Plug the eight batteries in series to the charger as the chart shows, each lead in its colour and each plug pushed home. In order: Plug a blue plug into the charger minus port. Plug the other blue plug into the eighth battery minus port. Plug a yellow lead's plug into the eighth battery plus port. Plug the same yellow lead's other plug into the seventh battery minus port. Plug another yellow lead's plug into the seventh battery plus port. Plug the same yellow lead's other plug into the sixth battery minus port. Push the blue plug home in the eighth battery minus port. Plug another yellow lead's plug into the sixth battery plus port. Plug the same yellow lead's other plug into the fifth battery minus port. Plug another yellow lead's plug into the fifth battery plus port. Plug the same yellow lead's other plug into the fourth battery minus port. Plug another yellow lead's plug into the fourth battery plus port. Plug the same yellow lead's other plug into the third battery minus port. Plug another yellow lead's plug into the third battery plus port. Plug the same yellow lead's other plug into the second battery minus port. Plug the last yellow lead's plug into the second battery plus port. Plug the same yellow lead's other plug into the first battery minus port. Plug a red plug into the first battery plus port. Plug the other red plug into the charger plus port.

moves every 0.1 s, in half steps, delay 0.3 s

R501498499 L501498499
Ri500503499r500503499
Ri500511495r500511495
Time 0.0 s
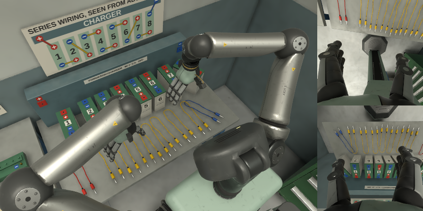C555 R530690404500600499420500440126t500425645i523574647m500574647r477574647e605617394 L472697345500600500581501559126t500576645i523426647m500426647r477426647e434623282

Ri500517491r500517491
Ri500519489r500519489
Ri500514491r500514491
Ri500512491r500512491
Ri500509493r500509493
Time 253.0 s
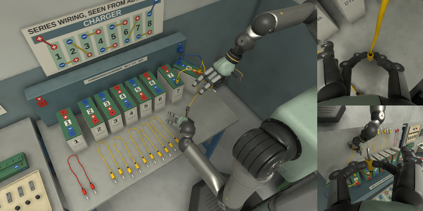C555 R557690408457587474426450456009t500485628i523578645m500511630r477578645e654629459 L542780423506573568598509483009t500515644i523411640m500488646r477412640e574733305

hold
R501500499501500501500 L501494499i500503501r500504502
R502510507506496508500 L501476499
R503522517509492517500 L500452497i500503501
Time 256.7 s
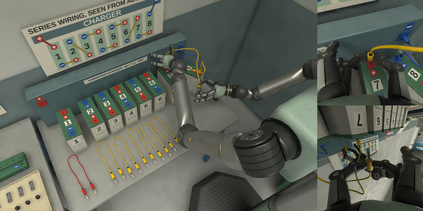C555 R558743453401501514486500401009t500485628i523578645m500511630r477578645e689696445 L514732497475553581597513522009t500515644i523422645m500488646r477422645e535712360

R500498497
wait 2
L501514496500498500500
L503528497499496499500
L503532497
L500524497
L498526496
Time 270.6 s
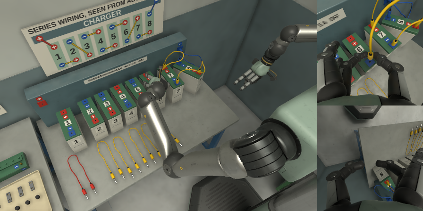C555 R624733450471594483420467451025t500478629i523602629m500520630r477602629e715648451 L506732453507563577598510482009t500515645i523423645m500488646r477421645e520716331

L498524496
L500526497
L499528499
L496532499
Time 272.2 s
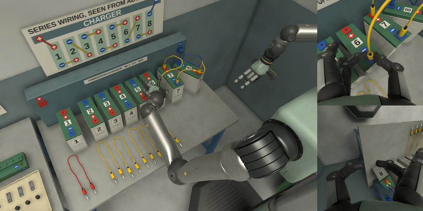C555 R623733453470594484421466449025t500478629i523602629m500520630r477602629e715648451 L505746452507561579598512482009t500515644i523423645m500488646r477422645e524719326

R443494594522478512500e454496520
R441494596525478512500e451494523
R441492596526480510500e450496519
R441494596526480510500e447500519
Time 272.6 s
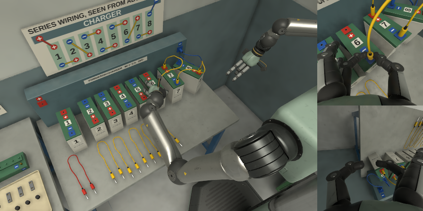C555 R611732472464593492432468434025t500478629i523602629m500520630r477602629e707648455 L504746452507561579598512482009t500515644i523423645m500488646r477422645e524719326

R441494596526480510500e445502515
R443494597526480510500e443502515
R443494597527482509500e438502514
R441494596526482507500e428502510
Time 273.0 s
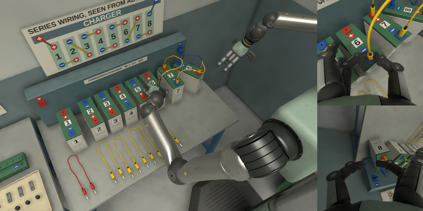C555 R598731496456590503448477417025t500478629i523602629m500520630r477602629e693647460 L504746452507561579598512482009t500515644i523423645m500488646r477422645e524719326

R436494593527482506500
R428496575527482506500
R420498551526484505500
R414500519516492504500
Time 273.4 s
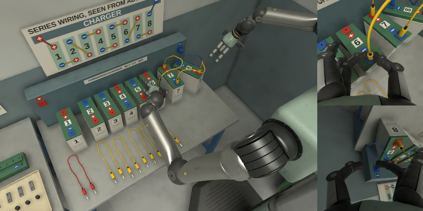C555 R585730517450586513462491408025t500478629i523602629m500520630r477602629e677648463 L504746452507561579598512482009t500515644i523423645m500488646r477422645e524719326

R415502492507498501500
R417502472
R419502461
R423504459
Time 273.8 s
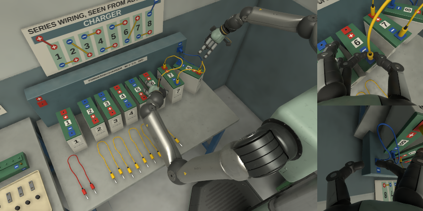C555 R569730524446582518470501405025t500478629i523602629m500520630r477602629e665650462 L504746452507561579598512482009t500515644i523423645m500488646r477422645e524719326

R428506460
R435506464
R441504470
R445504471
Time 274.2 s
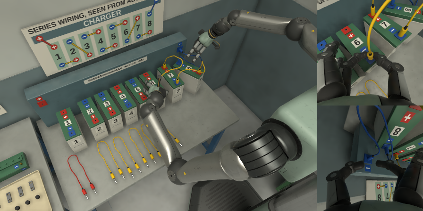C555 R553731517446582519470502405025t500478629i523602629m500520630r477602629e652651460 L504746452507561579598512482009t500515644i523423645m500488646r477422645e524719326

R448506474
R452506475
R461504480
R477502487
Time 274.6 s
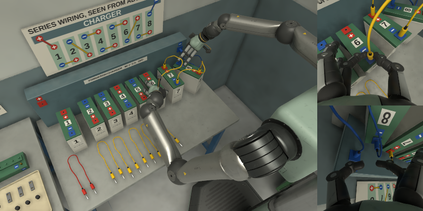C555 R540732510447582519470502405025t500478629i523602629m500520630r477602629e641653457 L504746452507561579598512482009t500515644i523423645m500488646r477422645e524719326

hold
hold
hold
hold
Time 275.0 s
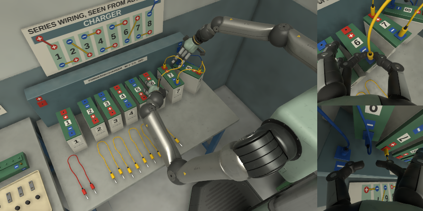C555 R533733507447582519469502405025t500478629i523602629m500520630r477602629e633654453 L504746452508561579598512482009t500515644i523423645m500488646r477422645e524719326

R500516503
R500532503501500501500
R499538501
R499532501
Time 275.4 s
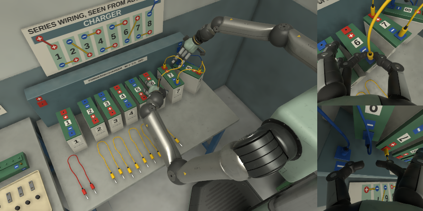C555 R533733507446582519470502405025t500478629i523602629m500520630r477602629e633654453 L504746452507561579598512482009t500515644i523423645m500488646r477422645e524719326

R500528500
R501522499
R501514499
hold
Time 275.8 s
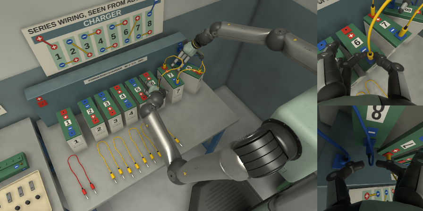C555 R533741508446582519470502405025t500478629i523602629m500520630r477602629e631659452 L504746452507561579598512482009t500515644i523423645m500488646r477422645e524719326

hold
Rt500502500m500499501
Rt500505500m500495501
Rm500495500
Rt500504500m500495500
Rt500503500m500494500
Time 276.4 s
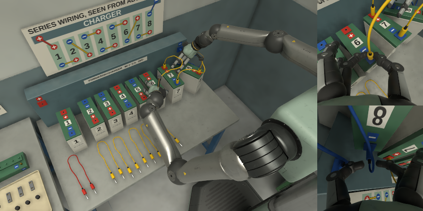C555 R533744508446582519470502405024t500478629i523602629m500520630r477602629e630661451 L504746452507561579598512482009t500515644i523423645m500488646r477422645e524719326

Rt500503500m500495500
Rt500503500
Rt500504499
Rt500501499m500497499
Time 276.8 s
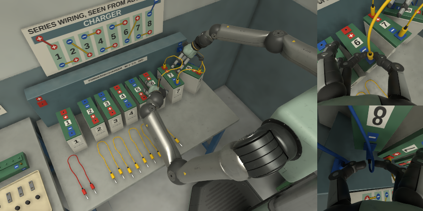C555 R533744508446582519469502405014t500482629i523602629m500515631r477602629e630661451 L504746452507561579598512482009t500515644i523423645m500488646r477422645e524719326

Rt500502498i500498502m500494497r500496503
Rt500502500i500500499m500501500r500500499
Rm500502500r500501499
Rm500503501
Ri500504496
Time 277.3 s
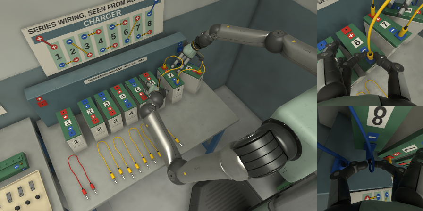C555 R533744508446582519469502405006t500486629i523602630m500509630r477602630e630661451 L504746452507561579598512482009t500515644i523423645m500488646r477422645e524719326

R500500497i500504496
R500508497i500504496
R500516497
R503520497
R504526496
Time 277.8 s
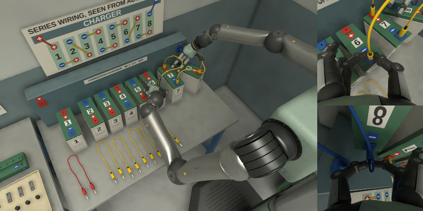C555 R533744508446582519469502405006t500487629i523599632m500511630r477603629e630661451 L504746452507561579598512482009t500515644i523423645m500488646r477422645e524719326

R504524496i500504496m500500501
Rt500499502
hold
Ri500504496
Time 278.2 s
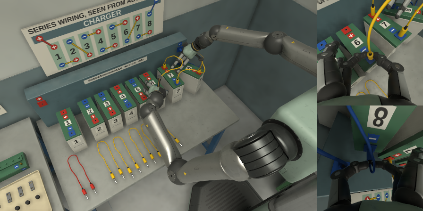C555 R533745508445581520469503405005t500488628i523598633m500511630r477603629e629662450 L504746452507561579598512482009t500515644i523423645m500488646r477422645e524719326

R504512496m500501502
R503504497t500499503
R501494499t500496503m500504502
R501494499t500491503i500504496m500509502
Rt500488501m500510500
Rt500488500m500511499
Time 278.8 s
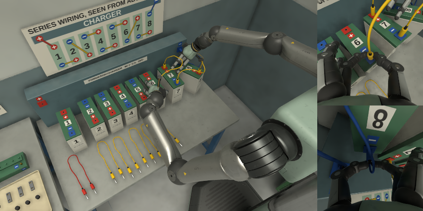C555 R533746508446582520470503405005t500488628i523598633m500510630r477603629e629662450 L504746452507561579598512482009t500515644i523423645m500488646r477422645e524719326

R501498499499500501500
Rt500494499i500504496m500504499
Rt500495500
hold
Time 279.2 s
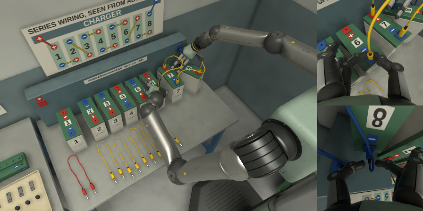C555 R533745508446582519470502405026t500477630i523598633m500521631r477603629e630662450 L504746452507561579598512482009t500515644i523423645m500488646r477422645e524719326

Rt500496500
Ri500504496
hold
hold
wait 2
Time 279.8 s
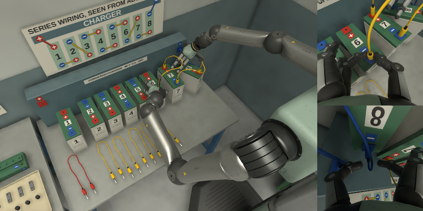C555 R532744507445582519470502405032t500474628i523597634m500524630r477603629e630662450 L504746452508561579598512482009t500515644i523423645m500488646r477422645e524719326

R503498503i500504497
R503482503
R504464501
R503452500t500500501i500504496e509466511
R506452500t500502500 L498516496
R523462510i500504497
R545476519
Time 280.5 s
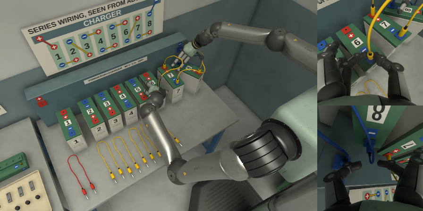C555 R533738508445582519469502405034t500472629i523600632m500524630r477603629e632657452 L504746452507561579598512482009t500515644i523423645m500488646r477422645e524719326

R561484529
R569490534i500501499
R575492537
R579492538
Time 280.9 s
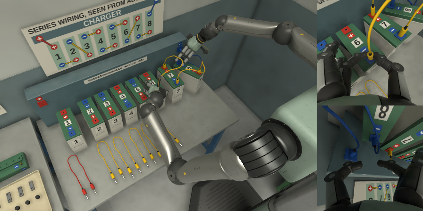C555 R539732511446582519469502405032t500474629i523602630m500524630r477603629e638653456 L504746452508561579598512482009t500515644i523423645m500488646r477422645e524719326

R585494541
R591496543t500502500m500498500
R598496533t500501500m500499500
R600496513499502499500t500503499i500498501m500495498r500498502e584486507
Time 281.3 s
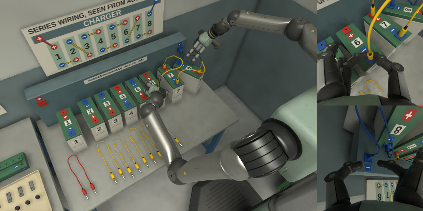C555 R556731519445582519469502405032t500474629i523602629m500524630r477603629e652651460 L504746452507561579598512482009t500515644i523423645m500488646r477422645e524719326

R592498474487510496500t500501500i500500499m500499500r500500501
R580500440474518495500i500501499m500499500
R568502418471520493500t500504499i500499501m500495499r500497502
R559504404471518493500t500501500i500501500m500500501r500500499
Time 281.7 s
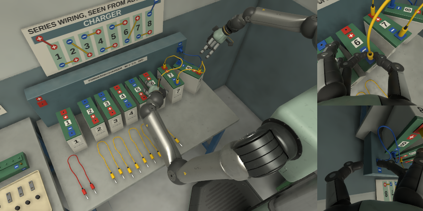C555 R577730524446582519468501405028t500475629i523601630m500521630r477602629e669650463 L504746452507561579598512482009t500515644i523423645m500488646r477422645e524719326

R554504400473518491500m500499500r500501499
R556506399474520490500t500501500m500502501r500502498e556498489
R556504399474520490500e553492487
R554504400474520490500r500504496
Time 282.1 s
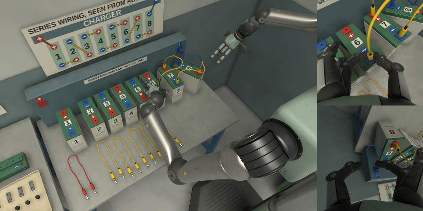C555 R592730506452587509454484412024t500477629i523602629m500519630r477598633e686648461 L504746452507561579598512482009t500515644i523423645m500488646r477422645e524719326

R553504399474520490500r500504496
R554506397474520487500r500504497
R554506400474520487500
R551504403477520487500r500504496
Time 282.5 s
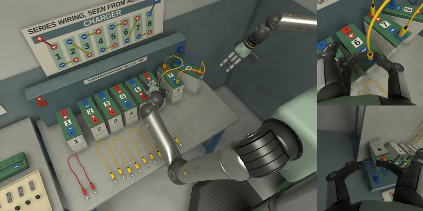C555 R605731485459591500440473425025t500478629i523603629m500520630r477597634e700647458 L504746452507561579598512482009t500515644i523423645m500488646r477422645e524719326

R552504406480520487500r500503497e535498486
R548504413481518488500e532496486
R537504431484514491500
R524502451488510492500
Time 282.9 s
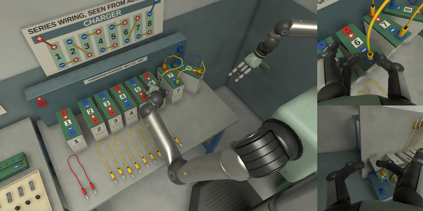C555 R617732463466594490427467440024t500478629i523603629m500520630r477600631e710649454 L504746452507561579598512482009t500515644i523423645m500488646r477422645e524719326

R512500475494506495500
R502500491
hold
hold
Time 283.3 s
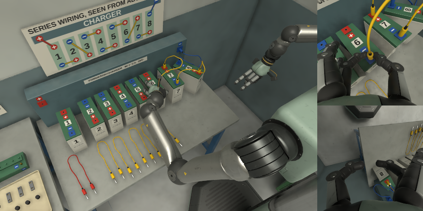C555 R625733450471594484419467451024t500478629i523603629m500520630r477602629e716648451 L504746452507561579598512482009t500515644i523423645m500488646r477422645e524719326

hold
hold
R496498499
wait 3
L498508496t500488495m500517492
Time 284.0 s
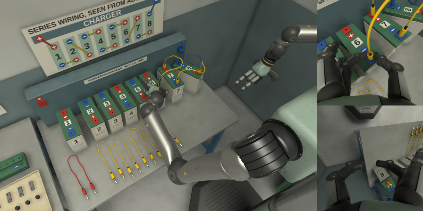C555 R625733450471594483419467451024t500478629i523603629m500520630r477602629e716648451 L504746452507561579598512482009t500515644i523423645m500488646r477422645e524719326

L501502496t500501500m500501500
L501500496m500500501
L500498494t500501500m500500499
R500498497 L499488480t500501500m500500499
L500474465t500501500i500498499m500500499r500498499
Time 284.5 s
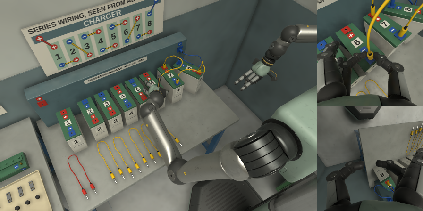C555 R624733450471594483419467451024t500478629i523603629m500520630r477602629e716648451 L505746452507562579598512482011t500515644i523423645m500487646r477422645e524719326

L508464450t500505500i500495498m500495500r500495498
L512460443t500503500i500486493m500497500r500486492
L503452440501500499500t500506500i500483491m500494500r500483489
L479448446503498497500t500508500i500487492m500493500r500485489
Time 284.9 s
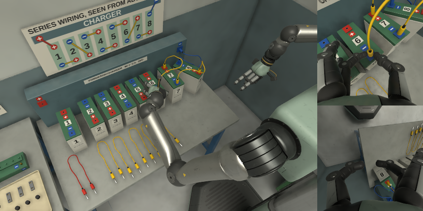C555 R624733450471594483419467451024t500478629i523603629m500520630r477602629e716648451 L504744448507562578598512482013t500517644i523422645m500486646r477422645e523719323

L442452465507496495500i500488491m500493500r500488491
L409456489510494493500t500504500i500495496r500492494
L398460501510494493500i500491492
L407464501508496494500i500493494r500497498
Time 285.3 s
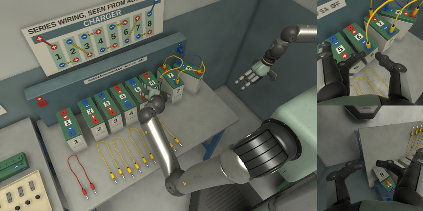C555 R624733450471594483419467451024t500478629i523603629m500520630r477602629e716648451 L504734437507561579598511483024t500522644i523405636m500480646r477407636e521718315

L431472498507496495500i500496496
L453478498i500497497
L479488497501498499500i500499499
hold
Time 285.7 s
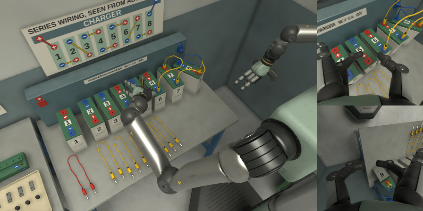C555 R624733450472594483419467451024t500478629i523603629m500520630r477602629e716648451 L484726436506555583599508487033t500526645i523400632m500476646r477398630e513712316

hold
Lr500499499
hold
hold
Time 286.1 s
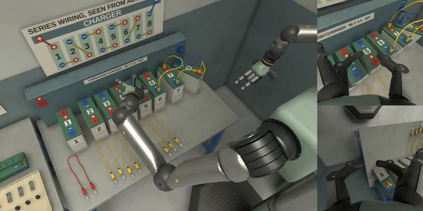C555 R624733450471594483419467451024t500478629i523603629m500520630r477602629e716648451 L477723436506554584599506489033t500526645i523397629m500475646r477398630e511710318

L503498500
hold
hold
hold
B500504500
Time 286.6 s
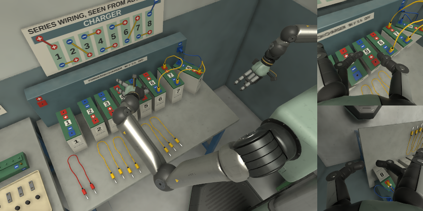C555 R624733450471594483419467451024t500478629i523603629m500520630r477602629e716648451 L478723436506554584599506489033t500526645i523397629m500475646r477399630e511710318

B500515500
L498500496 B499529500
B499543500
B499553500
B499558501
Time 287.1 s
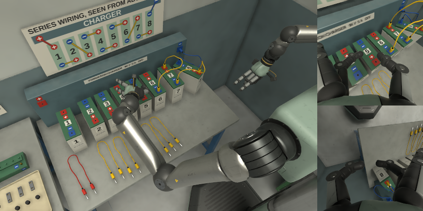C555 R622733449471594483419466452024t500478629i523603629m500520630r477602629e710648448 L476723435506554584599507489033t500526645i523397629m500475646r477399630e506710314

B499556501
B500550500
B500538499
B500524500
